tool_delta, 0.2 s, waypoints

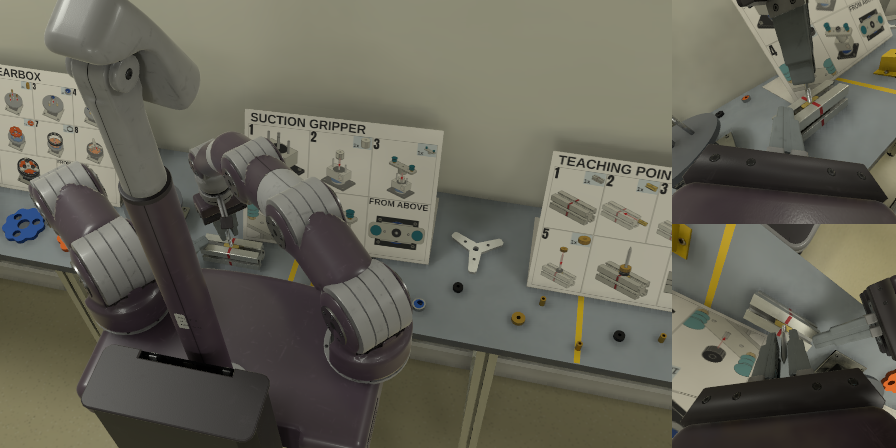R -294 1318 1016, 0 100 0, -88 0 -47, 16. L -356 1354 1011, 68 20 71, 57 47 -68, 0. Base. Camera 1417, -4 79 61, 100 5 0

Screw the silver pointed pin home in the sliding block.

R499500501500500443500 L495503502499497500500 B500500500
